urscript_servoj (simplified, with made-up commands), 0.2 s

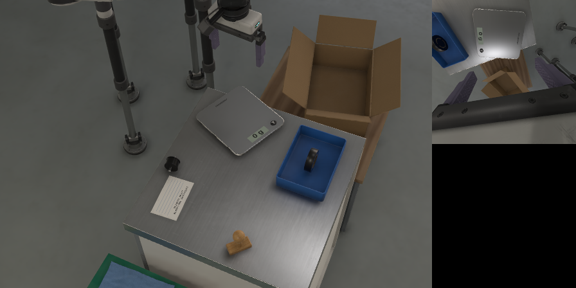R joints 42 103 -78 114 -72 93 -59, 651 137 954, 0 5 -100, -73 -69 -3, 110. Torso joints 561. Camera 1574 -100 1885, -58 11 -80, 23 97 -4
servoj([0.7362, 1.8040, -1.3527, 1.9910, -1.2563, 1.6237, -1.0332])
rq_move(0)
set_torso([0.561])

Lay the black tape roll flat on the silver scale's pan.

servoj([0.7326, 1.7956, -1.3587, 1.9740, -1.2593, 1.6099, -1.0129])
